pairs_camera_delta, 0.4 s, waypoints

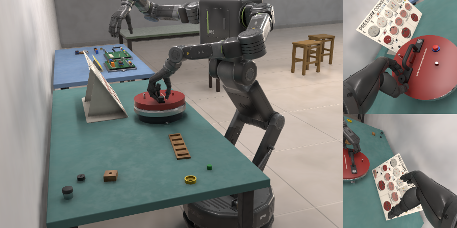R -240 -409 1907, 5 94 34, -54 31 -78, 96, tips 15 -12 123, 21 106 124, 4 106 125, -13 107 122, -28 104 102. L -47 -78 1661, 5 94 34, 92 9 -39, 36, tips 21 -21 124, 24 -72 125, 6 -71 124, -10 -40 61, -22 -39 55. Base. Camera 609, -5 -94 -34

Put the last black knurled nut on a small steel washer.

R: position x=+0 y=+1 z=-1 rotation rx=+0.1 ry=+0.0 rz=-0.1 thumb thumb_x=+0 thumb_y=+0 thumb_z=+0 index index_x=+0 index_y=+0 index_z=+0 middle middle_x=+0 middle_y=+0 middle_z=+0 ring ring_x=+0 ring_y=+0 ring_z=+0 little little_x=+0 little_y=+0 little_z=+0 | L: position x=+1 y=+1 z=-2 rotation rx=+0.0 ry=+0.0 rz=-0.1 grip=+4 thumb thumb_x=-6 thumb_y=+1 thumb_z=+1 index index_x=+0 index_y=-2 index_z=+0 middle middle_x=+1 middle_y=-4 middle_z=+1 ring ring_x=+0 ring_y=+0 ring_z=+2 little little_x=+0 little_y=+0 little_z=+2 | base forward=+0 left=+0 turn_left=+0.0
